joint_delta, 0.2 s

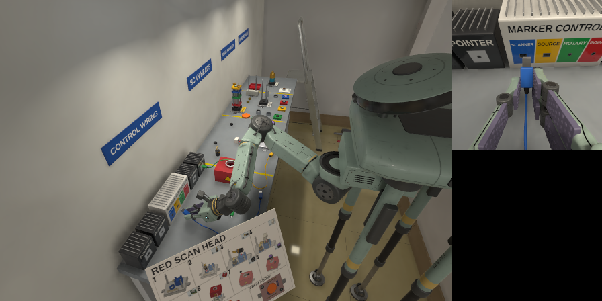R joints 31 108 -92 129 48 -87 -75, 737 207 914, 82 0 -58, -1 -100 -2, 16. Torso joints 602. Base. Camera 376 703 1672, 29 -74 -61, -95 -32 -5

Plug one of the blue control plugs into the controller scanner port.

R486488490498470484495484 T499 B500500500
